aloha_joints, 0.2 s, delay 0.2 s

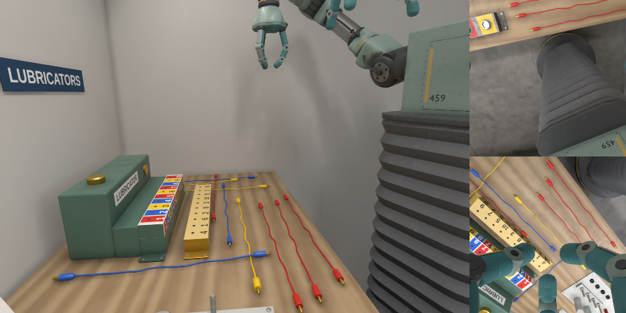R joints -15 132 31 103 -84 110 85, 390 -360 464, 0 0 -100, 0 100 0, 28, tips 0 -22 147, 19 11 146, -19 11 146. L joints 129 9 -85 85 -97 129 -53, 386 -22 517, 0 0 -100, 0 -100 0, 142, tips 0 82 147, 71 -41 147, -71 -41 147. Torso joints 477. Base. Camera 804 381 384, -36 -90 -23, -93 38 -3
[2.259, 0.151, -1.477, 1.486, -1.701, 2.246, -0.929, 1.00, 0.000, 0.082, 0.147, 0.071, -0.041, 0.147, -0.071, -0.041, 0.147, -0.259, 2.298, 0.546, 1.801, -1.467, 1.914, 1.487, 0.19, 0.000, -0.022, 0.147, 0.019, 0.011, 0.146, -0.019, 0.011, 0.146, 0.477, 0.000, 0.000, 0.000]

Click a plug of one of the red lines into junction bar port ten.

[2.264, 0.148, -1.469, 1.496, -1.697, 2.247, -0.915, 1.00, 0.000, 0.082, 0.147, 0.071, -0.041, 0.147, -0.071, -0.041, 0.147, -0.240, 2.288, 0.541, 1.814, -1.471, 1.920, 1.487, 0.20, 0.000, -0.022, 0.147, 0.019, 0.011, 0.147, -0.019, 0.011, 0.147, 0.477, 0.053, 0.011, 0.032]
